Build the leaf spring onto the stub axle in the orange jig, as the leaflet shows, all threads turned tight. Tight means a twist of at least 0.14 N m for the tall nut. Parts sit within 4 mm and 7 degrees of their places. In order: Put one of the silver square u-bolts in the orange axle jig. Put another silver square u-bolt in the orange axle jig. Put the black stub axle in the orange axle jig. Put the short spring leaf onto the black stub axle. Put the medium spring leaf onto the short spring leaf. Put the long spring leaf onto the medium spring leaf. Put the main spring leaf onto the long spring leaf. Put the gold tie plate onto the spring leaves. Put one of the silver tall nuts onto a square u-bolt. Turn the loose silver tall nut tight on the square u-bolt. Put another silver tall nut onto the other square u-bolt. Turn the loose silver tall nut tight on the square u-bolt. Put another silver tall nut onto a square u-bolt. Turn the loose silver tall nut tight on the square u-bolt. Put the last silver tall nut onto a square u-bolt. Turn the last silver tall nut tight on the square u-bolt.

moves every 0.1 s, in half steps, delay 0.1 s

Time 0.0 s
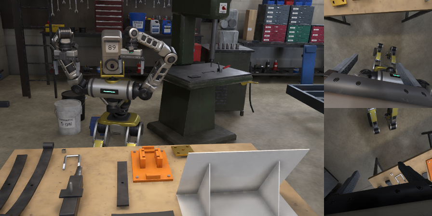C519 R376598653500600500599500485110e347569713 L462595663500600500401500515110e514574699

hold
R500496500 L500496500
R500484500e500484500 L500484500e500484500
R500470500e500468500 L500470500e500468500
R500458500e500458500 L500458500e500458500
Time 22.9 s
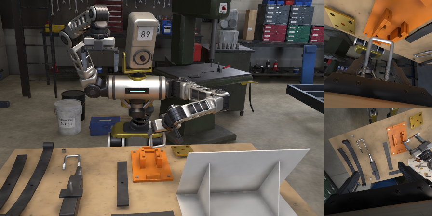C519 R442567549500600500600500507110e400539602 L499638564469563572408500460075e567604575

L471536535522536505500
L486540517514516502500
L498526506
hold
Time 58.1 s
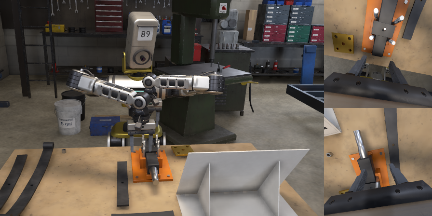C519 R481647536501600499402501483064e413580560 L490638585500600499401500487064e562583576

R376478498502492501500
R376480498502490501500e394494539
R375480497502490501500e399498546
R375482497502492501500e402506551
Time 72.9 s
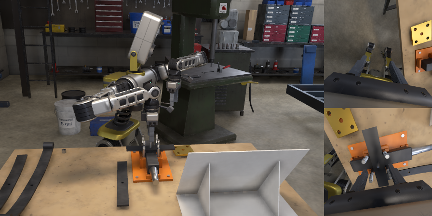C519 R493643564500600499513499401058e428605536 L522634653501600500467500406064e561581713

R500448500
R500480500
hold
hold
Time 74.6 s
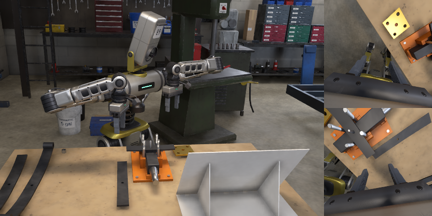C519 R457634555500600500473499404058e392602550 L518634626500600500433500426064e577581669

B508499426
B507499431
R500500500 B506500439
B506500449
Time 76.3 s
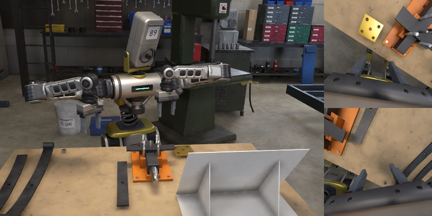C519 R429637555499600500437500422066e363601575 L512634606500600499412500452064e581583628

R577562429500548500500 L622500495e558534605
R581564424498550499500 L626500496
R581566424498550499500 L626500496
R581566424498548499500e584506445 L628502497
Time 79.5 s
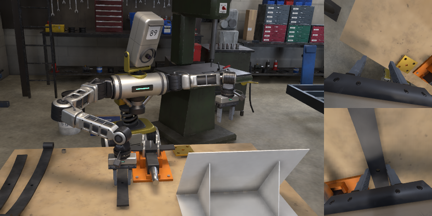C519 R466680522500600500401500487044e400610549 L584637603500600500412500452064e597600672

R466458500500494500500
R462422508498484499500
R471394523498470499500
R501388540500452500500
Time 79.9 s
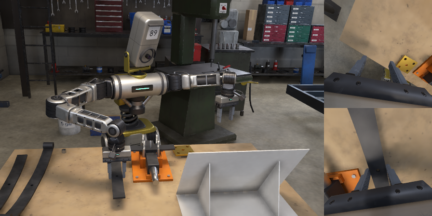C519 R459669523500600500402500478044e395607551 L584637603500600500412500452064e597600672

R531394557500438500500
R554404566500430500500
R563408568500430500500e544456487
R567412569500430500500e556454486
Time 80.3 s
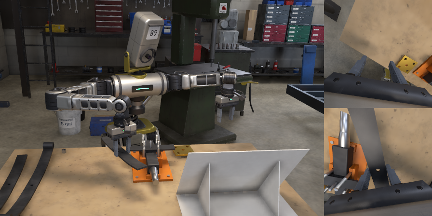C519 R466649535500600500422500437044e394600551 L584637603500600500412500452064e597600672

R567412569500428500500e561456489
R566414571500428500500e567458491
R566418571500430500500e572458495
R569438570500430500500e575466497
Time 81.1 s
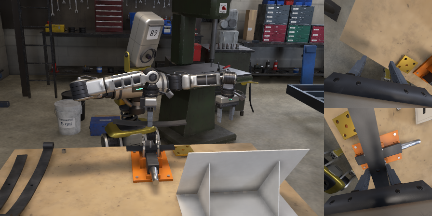C519 R492631562500600500509500400044e422587548 L584637604500600500412500452064e597600672

R505560507500494500500
R500528503
hold
R498496499
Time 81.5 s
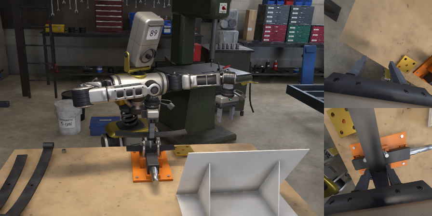C519 R493642564500600500514500401044e424594546 L584637603500600500412500452064e597600672

hold
R500496500
R500502500
R497508500
R497510500
R499510502
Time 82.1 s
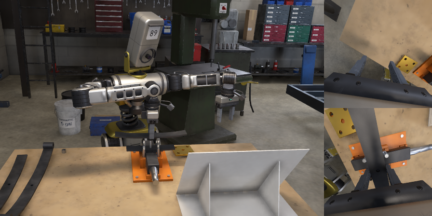C519 R493644563500600500513500401044e423595546 L584637603500600500412500452064e597600672

R502514501
R500516500
R500514500500502500500
R499512502
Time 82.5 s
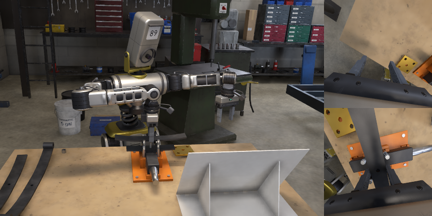C519 R493648563500600500513500401044e423597546 L584637603500600500412500452064e597600672

R500514500
R500516500
R500516500
R499516502
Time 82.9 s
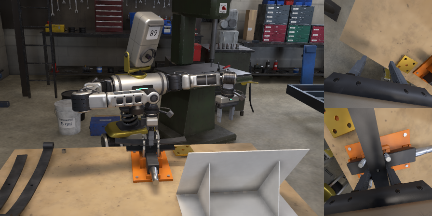C519 R493652563500600500512500401044e423599546 L584637603500600500412500452064e597600672

R500516500
R500516500
R500514500
R499508502
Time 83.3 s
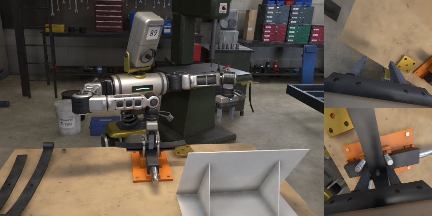C519 R493656563500600500512500401044e423601546 L584637603500600500412500452064e597600672

R499502502
hold
hold
R500496500
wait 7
R500500500500500500514
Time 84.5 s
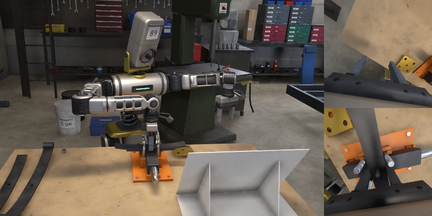C519 R493657563500600500512500401044e423602546 L584637603500600500412500452064e597600672

hold
hold
hold
R499496502
R499478502
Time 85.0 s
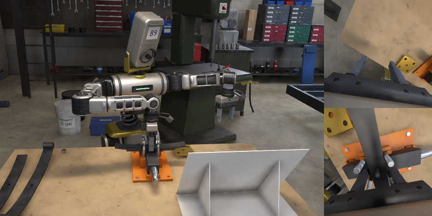C519 R493657563500600500512500401058e423602546 L584637603500600500412500452064e597600672

R500454500
R498424499
R488404498500504500500
R459408487500512500500
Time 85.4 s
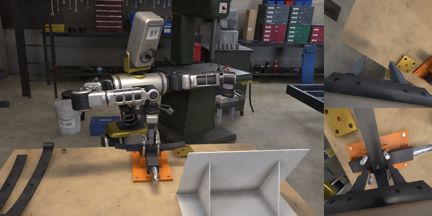C519 R492645563500600500512500401058e423598546 L584637603500600500412500452064e597600672

R430428475500522500508
R406462466500530500500
R394494461500534500500
R390516460502536501500
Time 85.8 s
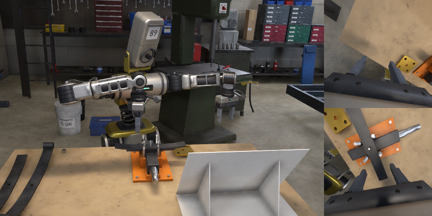C519 R477633558501600499495499400066e409592548 L584637603500600500412500452064e597600672

R390526460502534501500e390524538
R391530462499534502500e395520548
R391530462499534502500
R390530463500536500500
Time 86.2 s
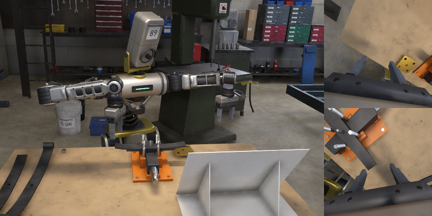C519 R453638549501600499469500405066e385597556 L584637603500600500412500452064e597600672

R390530460502536501500
R391530462500534503500
R391530462499534502500
R391530462500534500500
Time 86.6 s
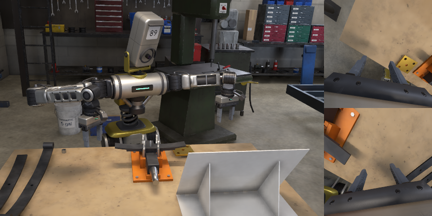C519 R430645541500600500446500416066e368603570 L584637603500600500412500452064e597600672

R391528462500534500500
R393528460499534502500
R393530460499534502500
R390530460500534500500
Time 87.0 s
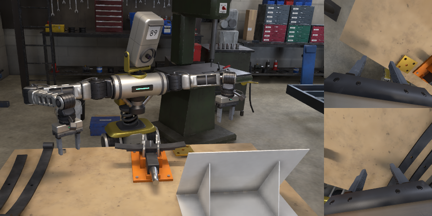C519 R407651533500600500426500432066e358606583 L584637604500600500412500452064e597600672

R390530460500536500500
R391528462499536502500
R391530462499534502500e494506513
R391530462499534502500e499506504
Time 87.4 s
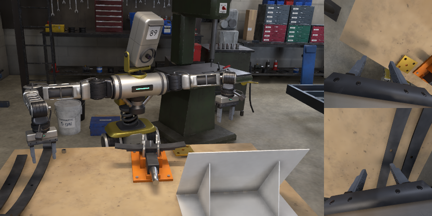C519 R383657524500600500411500454066e354606590 L584637603500600500412500452064e597600672

R394532461500534500500e502502494
R400532464500532500500e507498485
R412532468499528502500e509500479
R435530475499520502500
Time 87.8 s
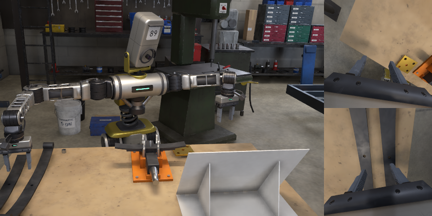C519 R361664517501600501403501476066e355607589 L584637603500600500412500452064e597600672

R460526482499514502500
R485516490
R497504497
hold
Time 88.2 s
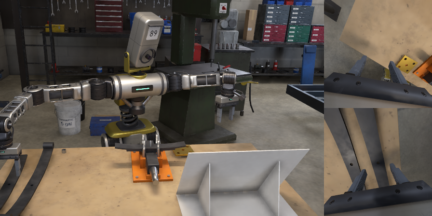C519 R353669514500600500401500485066e356607586 L584637603500600500412500452064e597600672

hold
R501500498
R501500498500500500492
R500516497
R500542497
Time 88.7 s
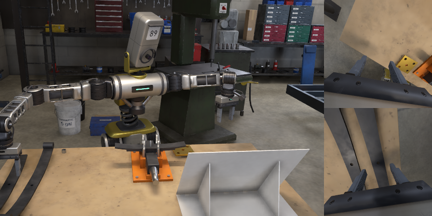C519 R354668514500600500401500485059e356607586 L584637603500600500412500452064e597600672

R500556497
R500550497
R498530499
R500512500
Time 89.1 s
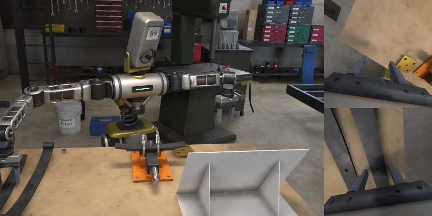C519 R353678513500600500401500485058e357608584 L584637603500600500412500452064e597600672

R500502500
R500500500500500500460
R500500500500500500460
R500500500500500500460
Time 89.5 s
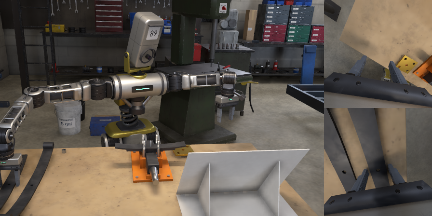C519 R353680513500600500401500485043e357608583 L584637603500600500412500452064e597600672

R500500500500500500490
R500500500500500500490
R500500500500500500490
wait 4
R502478501
R504456501500498500500
R517426504498494499500
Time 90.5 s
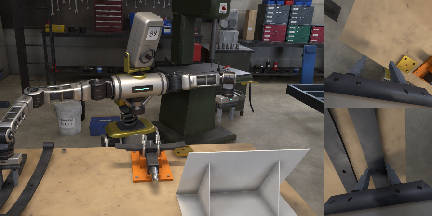C519 R353678514500600501401500484044e357608584 L584637603500600500412500452064e597600672

R532404511498490499500
R559404520498484499500
R581416528498476499500
R598436535500468500500
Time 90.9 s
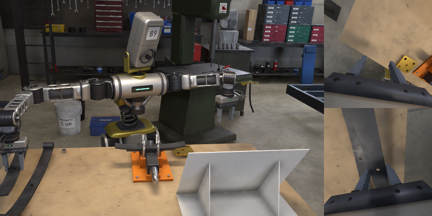C519 R362661517500600500403500475044e355607588 L584637603500600500412500452064e597600672

R606450539500466500500
R613462539500466500500
R614468541498464499500
R614470541500464497500
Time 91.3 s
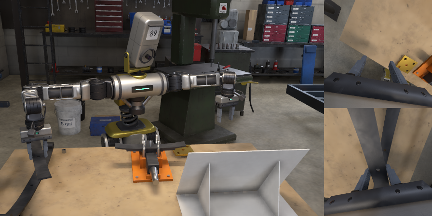C519 R384652524499600500412499452044e354606590 L584637603500600500412500452064e597600672

R614470541501464498500
R614468541500464500500
R614468541500464500500
R616470542501464498500
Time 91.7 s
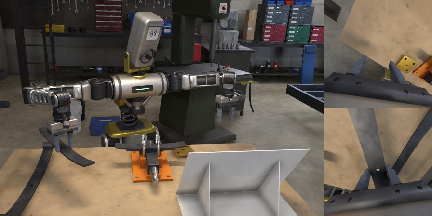C519 R408647533499600500428499431044e357606584 L584637603500600500412500452064e597600672

R614470541501464498500e543490439 Le498500499
R614470541500464497500
R613468539498464499500
R614470541500464500500
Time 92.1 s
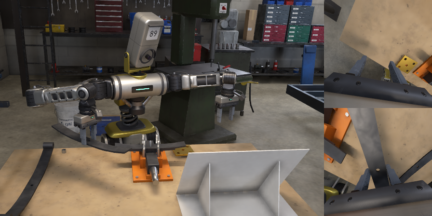C519 R432641542500600500448500415044e366604571 L584637603500600500412500452064e597600672

R614468541500464500500
R613468542501464498500
R612468541500464497500e601476444
R612470541500464497500e602464455
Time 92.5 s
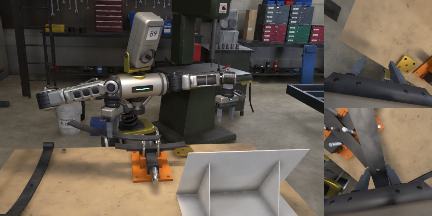C519 R455636550499600500472500404044e384601556 L584637603500600500412500452064e597600672

R614472541500464497500e606454466
R614480541501466498500e613460474
R611490538500466500500e612474481
R594512534500470497500
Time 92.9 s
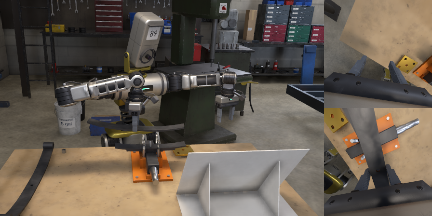C519 R479632559499600500498500400044e407594548 L584637603500600500412500452064e597600672

R573530527500478497500
R544538516500488497500
R520536507500494500500
R506520499
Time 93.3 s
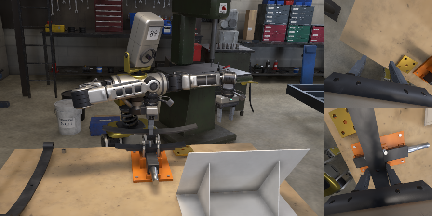C519 R493639564500600500513500401044e423595546 L584637603500600500412500452064e597600672

hold
hold
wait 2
R499502502
R497510500
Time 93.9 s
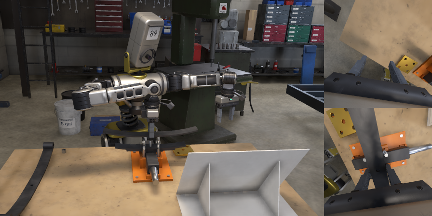C519 R493642564500600500513500401044e424597546 L584637603500600500412500452064e597600672

R497514500
R500512500
R500512503
R500512503
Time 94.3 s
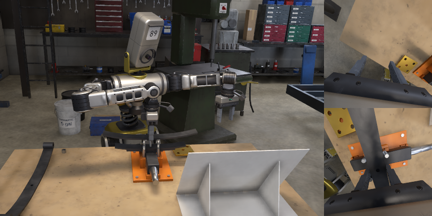C519 R493645563500600500513500401044e423599546 L584637603500600500412500452064e597600672

R500512500
R500512500
R499514502
R499516502
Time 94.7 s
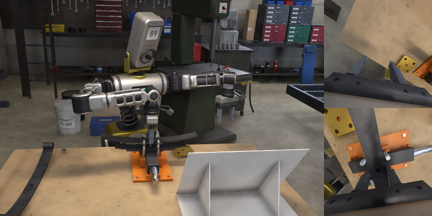C519 R493649564500600500513500401044e423601546 L584637603500600500412500452064e597600672

R500516500
R500516500
R500514500
R499508502
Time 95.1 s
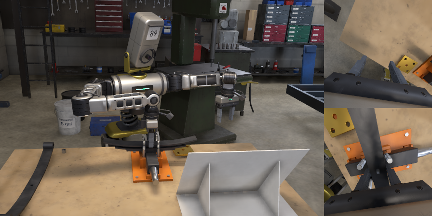C519 R493654564500600500513500401044e423603546 L584637603500600500412500452064e597600672

R500500503
hold
hold
R500494500
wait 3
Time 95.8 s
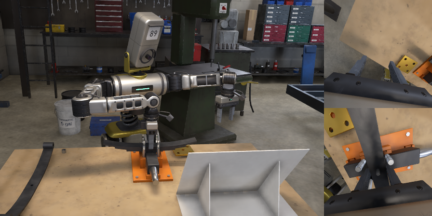C519 R493656564500600500513500401044e423604545 L584637603500600500412500452064e597600672

R500500500500500500514
hold
hold
hold
R499492502
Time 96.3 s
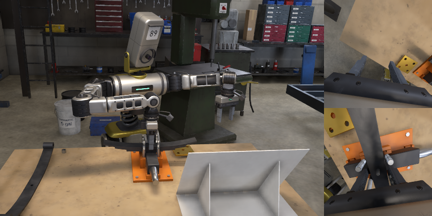C519 R493655563500600500513500401058e423604545 L584637603500600500412500452064e597600672

R499472502
R500444500
R498416499
R490396497500504500500
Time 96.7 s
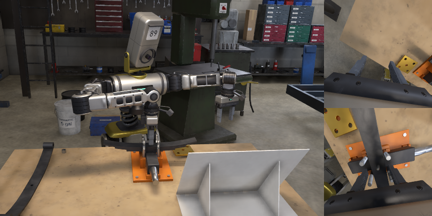C519 R493647564500600500513500401058e423601546 L584637603500600500412500452064e597600672

R471390488500512500500e474442509
R448402478500522500508e445434516
R420434465500532500500e417454519
R401470456500540500500
